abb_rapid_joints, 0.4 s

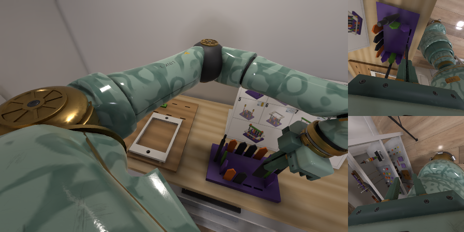R joints -2 46 -78 66 -99 -36 77, 147 -299 538, 54 37 -76, -69 -32 -65, 34. L joints 94 14 -89 94 -134 132 -22, 421 59 999, -16 22 -96, -81 -58 0, 4. Torso joints 334. Base. Head 54 47. Camera 115 65 1371, 40 55 -73, 81 -59 0
T_ROB_R: MoveAbsJ [-2.3,45.7,-78.5,65.9,-99.5,-36.3,77.4], vmax, fine, tool0;
T_ROB_R: g_MoveTo 33.8;
T_ROB_L: MoveAbsJ [94.3,14.4,-89.3,94.1,-133.9,131.8,-22.1], vmax, fine, tool0;
T_ROB_L: g_MoveTo 3.8;
Set_torso [334.3];
Set_base [0.0,0.0,0.0];
Set_head [53.8,46.7];

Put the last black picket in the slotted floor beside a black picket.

T_ROB_R: MoveAbsJ [-2.3,45.6,-78.5,65.8,-99.5,-36.4,77.5], vmax, fine, tool0;
T_ROB_L: MoveAbsJ [87.5,14.2,-91.8,92.8,-136.9,125.2,-19.1], vmax, fine, tool0;
T_ROB_L: g_MoveTo 0.0;
Set_base [0.0,0.1,0.0];
